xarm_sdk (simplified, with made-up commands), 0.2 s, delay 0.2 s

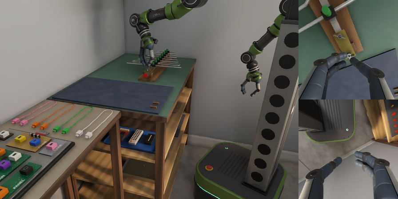R 103 -221 673, 12 0 -99, 99 0 12, 30, tips 0 -24 146, 12 23 147, -12 23 147. L 537 287 900, 1 0 -100, -99 12 -1, 7, tips 0 13 145, 12 -12 147, -12 -12 147. Base. Camera -285 1235 1260, 59 -69 -42, -76 -65 0
right.set_servo_cartesian([103.4, -221.1, 673.4, 173.1, 0.0, 90.2])
right.set_gripper_position(203)
right.move_thumb(0.0, -23.9, 145.5)
right.move_index(11.5, 23.3, 146.9)
right.move_middle(-11.5, 23.3, 146.9)
left.set_servo_cartesian([537.0, 287.4, 899.9, -179.5, -0.1, -97.0])
left.set_gripper_position(48)
left.move_thumb(0.0, 12.6, 145.3)
left.move_index(11.5, -11.5, 146.5)
left.move_middle(-11.5, -11.8, 146.7)
base.move(0.0, 0.0, 0.0)

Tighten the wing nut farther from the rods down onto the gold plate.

right.set_servo_cartesian([103.0, -221.0, 673.5, 173.0, 0.0, 90.2])
right.set_gripper_position(202)
right.move_thumb(0.0, -24.4, 146.2)
left.set_servo_cartesian([535.3, 290.1, 900.6, -180.2, -0.1, -42.0])
left.set_gripper_position(52)
left.move_thumb(0.0, 12.2, 145.3)
left.move_index(11.5, -12.4, 146.5)
left.move_middle(-11.5, -12.2, 146.9)
base.move(-0.1, 0.1, 0.0)
